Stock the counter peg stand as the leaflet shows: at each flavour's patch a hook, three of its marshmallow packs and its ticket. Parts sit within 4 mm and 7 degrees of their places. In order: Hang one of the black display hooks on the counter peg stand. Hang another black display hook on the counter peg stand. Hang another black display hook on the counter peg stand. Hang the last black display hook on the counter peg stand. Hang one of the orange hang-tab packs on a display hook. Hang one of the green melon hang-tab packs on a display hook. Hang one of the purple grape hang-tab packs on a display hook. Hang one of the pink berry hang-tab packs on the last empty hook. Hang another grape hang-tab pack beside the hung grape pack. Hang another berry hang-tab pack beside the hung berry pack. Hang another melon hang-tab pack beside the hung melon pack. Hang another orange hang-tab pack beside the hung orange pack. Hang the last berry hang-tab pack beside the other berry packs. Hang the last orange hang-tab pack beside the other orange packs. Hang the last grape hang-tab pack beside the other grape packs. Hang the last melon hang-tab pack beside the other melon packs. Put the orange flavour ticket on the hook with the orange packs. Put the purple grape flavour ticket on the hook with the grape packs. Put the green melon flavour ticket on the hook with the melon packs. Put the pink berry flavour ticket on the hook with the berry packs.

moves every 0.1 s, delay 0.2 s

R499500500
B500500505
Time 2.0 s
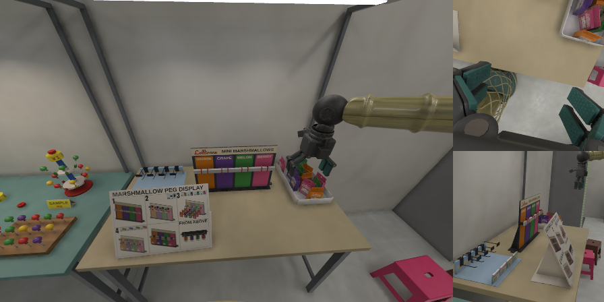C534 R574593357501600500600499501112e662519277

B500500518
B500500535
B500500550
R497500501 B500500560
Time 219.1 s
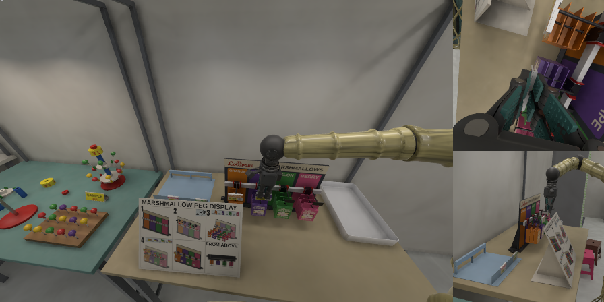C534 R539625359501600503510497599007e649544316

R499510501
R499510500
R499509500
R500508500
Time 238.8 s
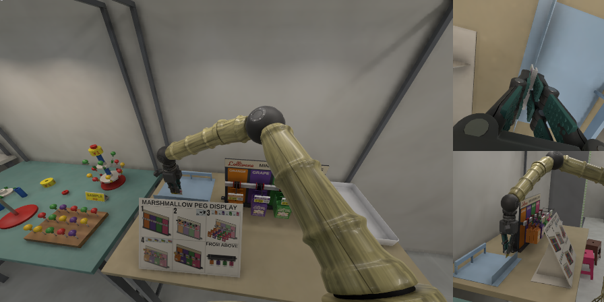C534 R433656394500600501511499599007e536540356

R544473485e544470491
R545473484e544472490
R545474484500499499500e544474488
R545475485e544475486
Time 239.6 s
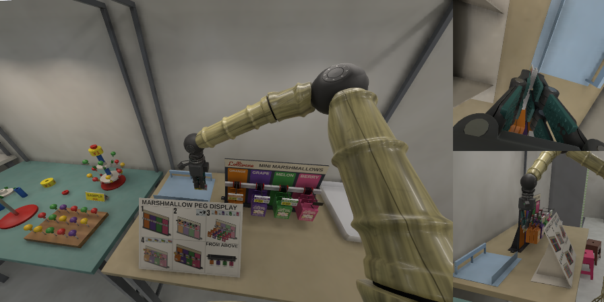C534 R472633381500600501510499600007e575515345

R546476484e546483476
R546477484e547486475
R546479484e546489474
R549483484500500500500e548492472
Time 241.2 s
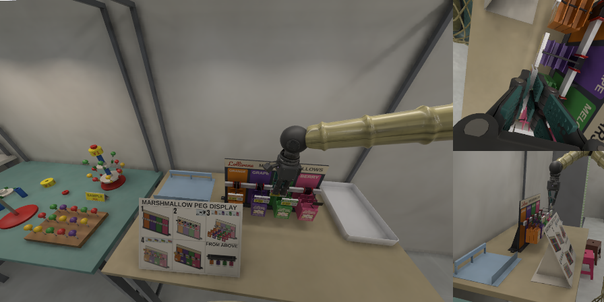C534 R558615355499600502510498599007e657520289

R552504487e536538455
R549506489500500499500
R546509491
R538510494
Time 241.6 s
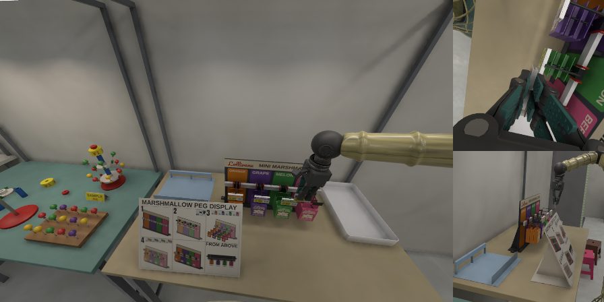C534 R581617349499600502510498599007e673537269

R526509497
R513506500
R505503501
hold
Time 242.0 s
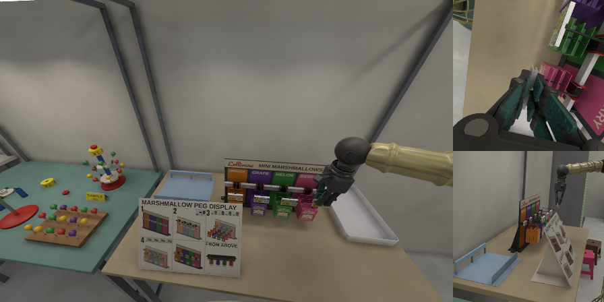C534 R595621347499600502510498599007e679549259

hold
R500504507
R501507514500500499500
R501508515
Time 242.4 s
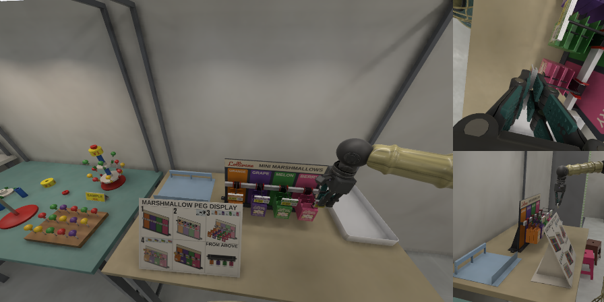C534 R596621347500600502510498599007e679548261

R500507511
R501507506e499503506
R501507503e501505502
R500509502
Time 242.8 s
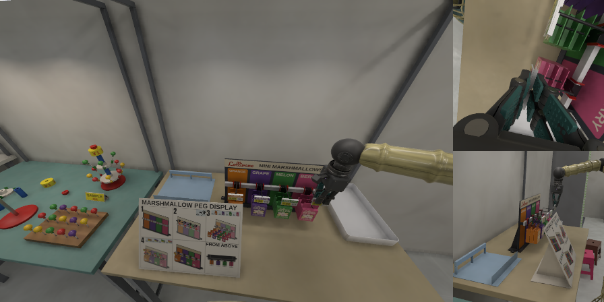C534 R597625353501600502510498599007e677545265

R499509501
R499509500
R499508499
R499505499
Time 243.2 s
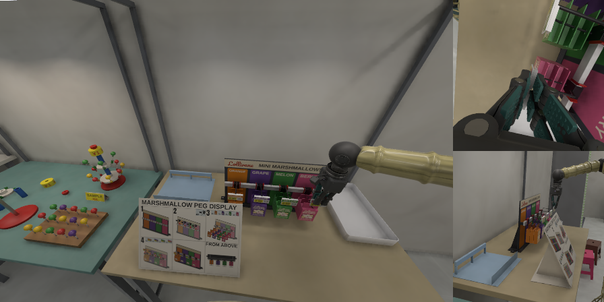C534 R597629353501600502510498599007e677545266

hold
hold
R499500500
R499500500500500500516
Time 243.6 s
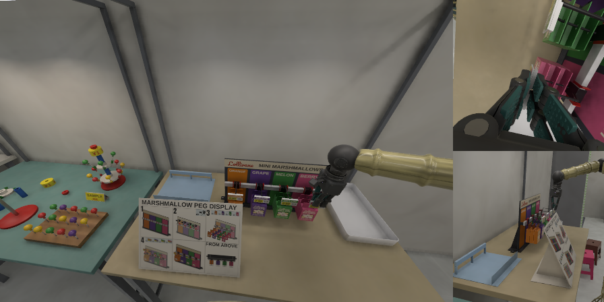C534 R597631353501600502510497599007e677546266

hold
hold
hold
R500498499
R500491499
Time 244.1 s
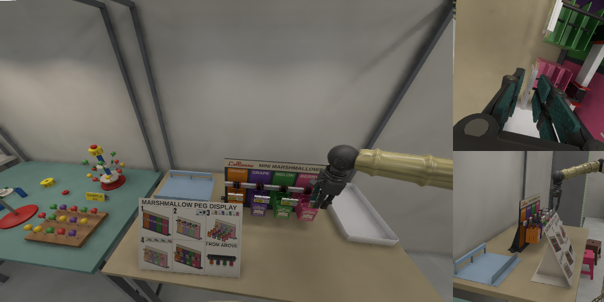C534 R597631353501600502510498599024e677546266

R499483499
R498474498
R498467494
R497462487e504502486
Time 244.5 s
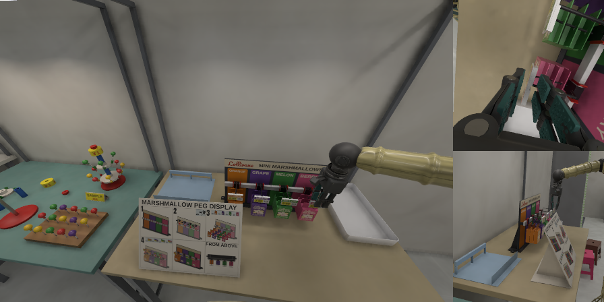C534 R597626353501600502510497599024e677544264

R497459480500500500540e506507482
R497462478500500500540e507514484
R497468479499500500540e507520490
R498478484499500500540e505519495
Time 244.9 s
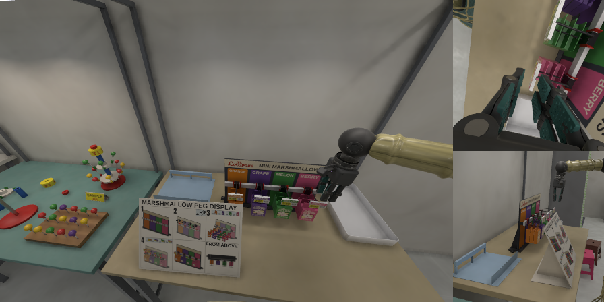C534 R596609347501600503510497599040e679548257

R499486490499500500540e503510497
R499493495499500500530
hold
hold
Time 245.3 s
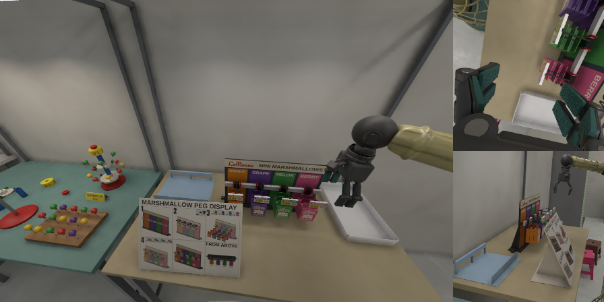C534 R595600341500600503510497599108e681553255

R499500500
hold
hold
hold
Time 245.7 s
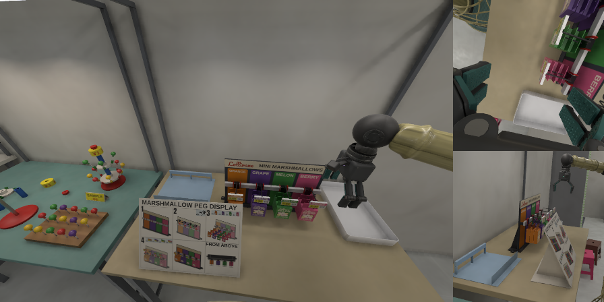C534 R595600341500600502511498599112e681553255

hold
hold
hold
hold
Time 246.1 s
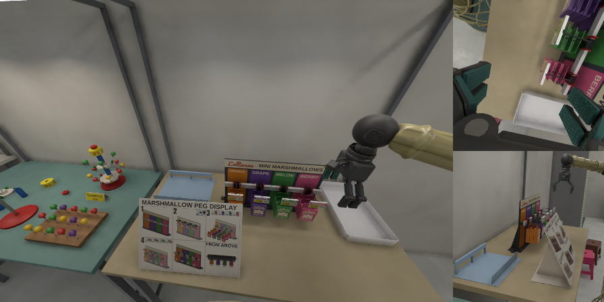C534 R595600341500600502510498599112e681553255

hold
hold
hold
hold
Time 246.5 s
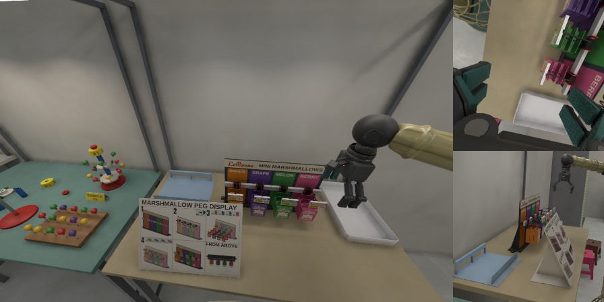C534 R595600341500600502510498599112e681553255

done
